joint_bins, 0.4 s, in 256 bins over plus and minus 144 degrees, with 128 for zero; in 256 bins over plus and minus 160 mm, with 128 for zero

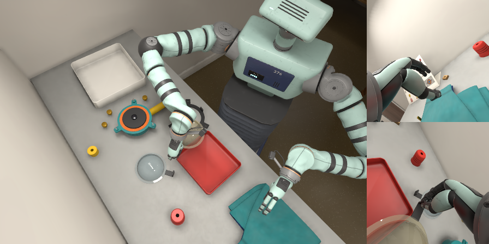R joints 99 62 -86 104 97 -81 93, 550 -157 124, -21 0 -98, 98 -1 -21, 0, tips 12 33 104, 18 44 105, 3 46 104. L joints 50 66 -41 129 35 -79 94, 564 199 168, 55 -5 -83, -83 7 -55, 50, tips 13 -8 104, 18 -70 106, 3 -71 105. Torso joints 196. Base. Camera 820 26 979, -41 -24 -88, -52 85 1

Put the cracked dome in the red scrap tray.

128 116 131 122 127 131 114 0 128 128 128 128 128 128 128 128 128 128 128 128 128 128 128 128 160 128 128 128 128 128 128 128 128 128 128 128 128 128
